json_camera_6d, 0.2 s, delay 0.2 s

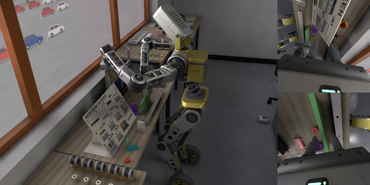R 49 26 1866, 4 87 50, 94 13 -30, 42. L -161 -95 1600, 12 71 69, -95 -12 29, 34. Base. Camera 1055, -4 -87 -50
{"right": {"position": [0.049, 0.026, 1.866], "rotation": [0.326, -0.482, 0.813, 0.945, 0.131, -0.301], "gripper": 0.042}, "left": {"position": [-0.161, -0.095, 1.600], "rotation": [-0.296, 0.692, -0.658, -0.947, -0.124, 0.295], "gripper": 0.034}, "base": [0.000, 0.000, 0.000]}

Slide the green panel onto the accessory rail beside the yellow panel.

{"right": {"position": [0.050, 0.051, 1.881], "rotation": [0.325, -0.482, 0.814, 0.945, 0.131, -0.300], "gripper": 0.042}, "left": {"position": [-0.161, -0.095, 1.600], "rotation": [-0.296, 0.692, -0.658, -0.947, -0.124, 0.295], "gripper": 0.034}, "base": [0.000, 0.000, 0.000]}
